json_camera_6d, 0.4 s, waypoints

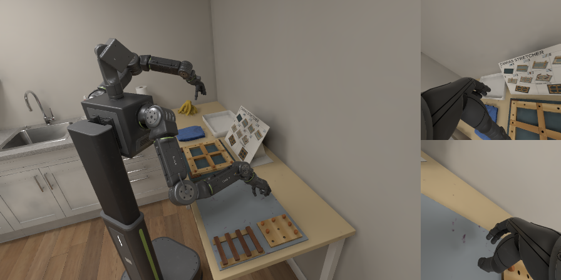R 247 267 1091, 8 87 49, 100 -9 -2, 35, tips 13 15 105, 20 63 106, 5 63 105, -8 33 56, -18 33 49. L -60 -267 1336, 8 87 48, -50 45 -74, 81, tips 13 10 103, 18 -89 104, 3 -90 105, -11 -90 102, -24 -88 86. Base. Camera 1682, -8 -87 -48
{"right": {"position": [0.247, 0.267, 1.091], "rotation": [-0.029, -0.493, 0.869, 0.996, -0.088, -0.016], "gripper": 0.035, "thumb": [0.013, 0.015, 0.105], "index": [0.020, 0.063, 0.106], "middle": [0.005, 0.063, 0.105], "ring": [-0.008, 0.033, 0.056], "little": [-0.018, 0.033, 0.049]}, "left": {"position": [-0.060, -0.267, 1.336], "rotation": [0.860, 0.182, -0.477, -0.504, 0.452, -0.736], "gripper": 0.081, "thumb": [0.013, 0.010, 0.103], "index": [0.018, -0.089, 0.104], "middle": [0.003, -0.090, 0.105], "ring": [-0.011, -0.090, 0.102], "little": [-0.024, -0.088, 0.086]}, "base": [0.000, 0.000, 0.000]}

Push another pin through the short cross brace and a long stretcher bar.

{"right": {"position": [0.350, 0.342, 0.971], "rotation": [0.428, -0.469, 0.772, 0.900, 0.144, -0.411], "gripper": 0.036, "thumb": [0.013, 0.015, 0.105], "index": [0.020, 0.064, 0.105], "middle": [0.005, 0.063, 0.105], "ring": [-0.008, 0.033, 0.056], "little": [-0.018, 0.033, 0.049]}, "left": {"position": [-0.060, -0.267, 1.336], "rotation": [0.860, 0.183, -0.476, -0.503, 0.453, -0.736], "gripper": 0.081, "thumb": [0.013, 0.010, 0.103], "index": [0.018, -0.089, 0.104], "middle": [0.003, -0.090, 0.105], "ring": [-0.011, -0.090, 0.102], "little": [-0.024, -0.088, 0.086]}, "base": [0.000, 0.000, 0.000]}
